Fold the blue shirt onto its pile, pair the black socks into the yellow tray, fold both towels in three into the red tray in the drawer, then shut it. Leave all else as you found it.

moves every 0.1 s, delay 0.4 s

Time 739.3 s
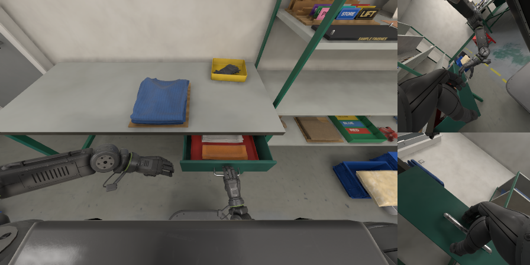C554 R532660303485546587492411546054t512505604i517573605m503572606r489572602l477574592e586617215 L466628291519598507402519501055t512494605i517427605m503426605r489427602l477425592e375565255 E500554

R500500534
R500500536
R500500542
R500499547m500506501e490507531
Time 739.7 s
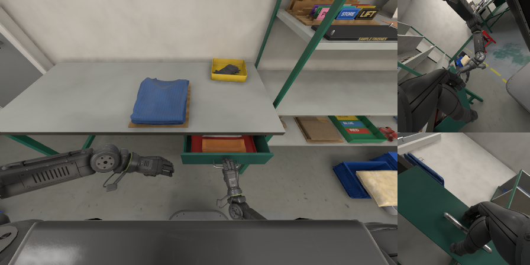C554 R533660314485546587492411546055t512505604i517573605m503573605r489573602l477574592e584619221 L466628291519598507402519501055t512494605i517427605m503426605r489427602l477425592e375565255 E500554

R500499543e490506528
R500499534r500508500e492504522
R500499521
R500499511m500505501
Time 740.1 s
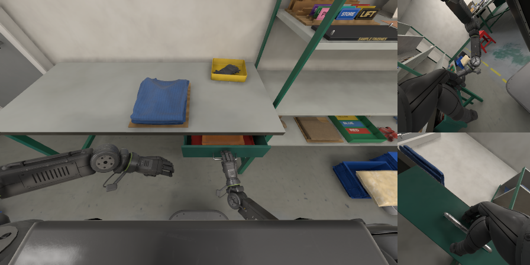C554 R533660323486546587492411546055t512505604i517573605m503574605r489573602l477574592e582621228 L466628291519598507402519501055t512494605i517427605m503426605r489427602l477425592e375565255 E500554

hold
Rr499508499
hold
hold
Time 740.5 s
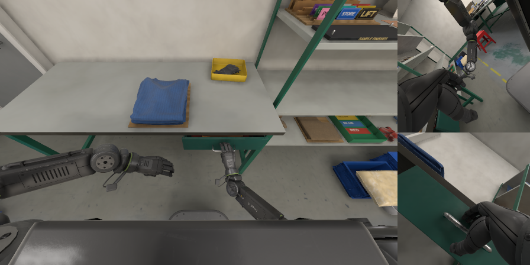C555 R533660335485546587492411546055t512505604i517573605m503574605r490574602l477574592e579623235 L466628291519598507402519501055t512494605i517427605m503426605r489427602l477425592e375565255 E500554

R500500507
R500500511
R500500514r499506500
R500500515
R500500514
R500500512
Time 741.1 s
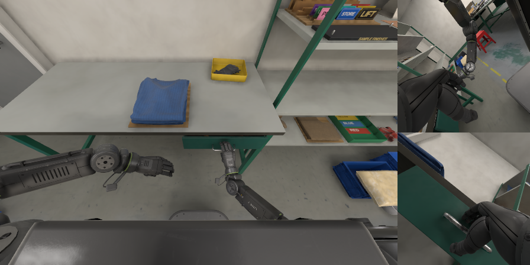C554 R533660336485546587492411546055t512505604i517573605m503573605r489575602l477574592e579623236 L466628291519598507402519501055t512494605i517427605m503426605r489427602l477425592e375565255 E500554

R500500511
R500500510m501505500r500505501
hold
hold
